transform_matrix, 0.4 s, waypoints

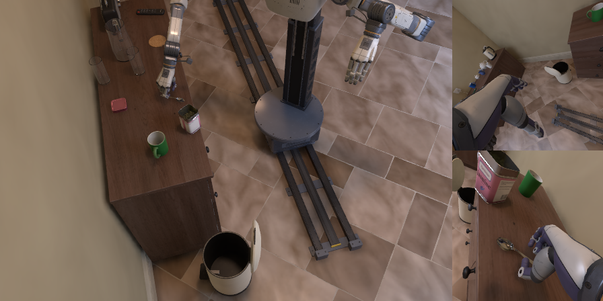R 630 -373 853, 4 0 -100, 99 15 4, 16, tips 17 25 106, 17 68 107, 6 44 74, -10 40 66, -22 39 60. L 422 429 1209, 0 0 -100, -100 0 0, 96, tips 15 12 123, 21 -106 124, 4 -106 125, -13 -107 122, -28 -104 102. Base. Camera 1573 664 2323, -44 -35 -83, -53 85 -7
right matrix: -0.147 0.988 0.044 0.630 0.989 0.147 0.004 -0.373 -0.002 0.045 -0.999 0.853; gripper: 0.016; thumb: 0.017 0.025 0.106; index: 0.017 0.068 0.107; middle: 0.006 0.044 0.074; ring: -0.010 0.040 0.066; little: -0.022 0.039 0.060
left matrix: 0.000 -1.000 0.000 0.422 -1.000 0.000 0.000 0.429 0.000 0.000 -1.000 1.209; gripper: 0.096; thumb: 0.015 0.012 0.123; index: 0.021 -0.106 0.124; middle: 0.004 -0.106 0.125; ring: -0.013 -0.107 0.122; little: -0.028 -0.104 0.102
base: 0.000 0.000 0.000

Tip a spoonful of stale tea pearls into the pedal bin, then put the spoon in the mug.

right matrix: -0.146 0.988 0.043 0.630 0.989 0.146 0.004 -0.382 -0.002 0.044 -0.999 0.840; index: 0.017 0.068 0.108; middle: 0.006 0.044 0.075; ring: -0.010 0.040 0.067; little: -0.021 0.038 0.060
